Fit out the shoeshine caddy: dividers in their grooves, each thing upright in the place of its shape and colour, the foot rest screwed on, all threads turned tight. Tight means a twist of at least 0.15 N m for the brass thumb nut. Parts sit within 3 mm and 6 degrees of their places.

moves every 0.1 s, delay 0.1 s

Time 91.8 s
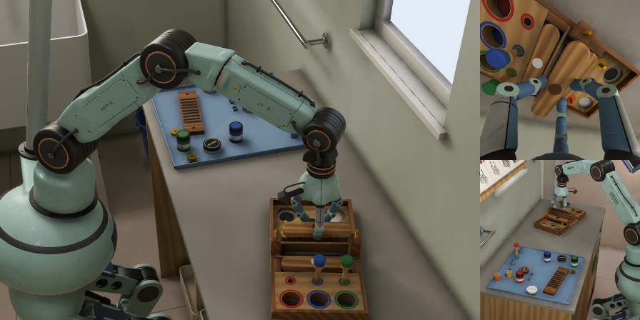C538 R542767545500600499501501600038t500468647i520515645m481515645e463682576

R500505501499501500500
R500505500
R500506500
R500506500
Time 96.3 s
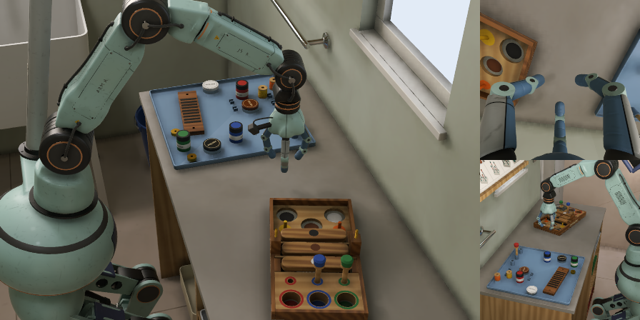C538 R527769610500600498508502600056t500464646i531518646m469518646e449668601

R489501550501502500500
R489500551
R488500552501502500500
R488501550
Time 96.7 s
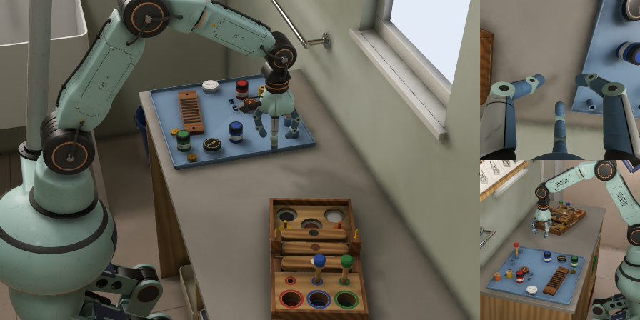C538 R522769633501600499511501599056t500464646i531518646m469518646e447668608

R488501550501501501500
R488501551501502501500
R489500551501502500500
R488501552
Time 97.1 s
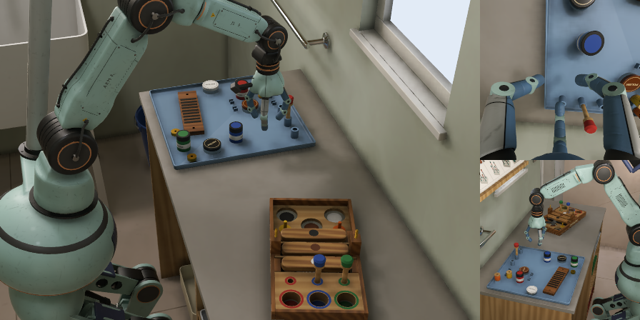C538 R516769655500600499514501599056t500464646i531518646m469518646e447670615

R488501551501501500500
R489501551501502500500
R489502551
R489506551501501500500
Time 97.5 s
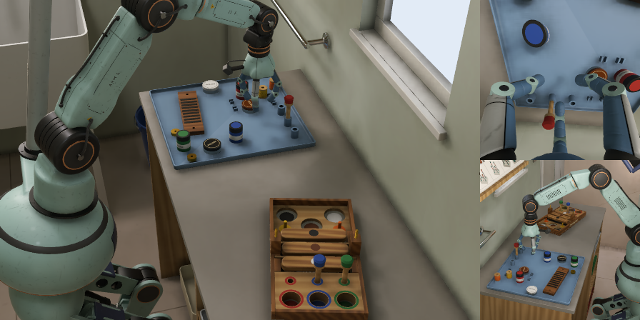C538 R511770678500600499516501599056t500464646i531518646m469518646e448674625

R489513545501501500500
R492519535
R495520523501501500500
R498518511
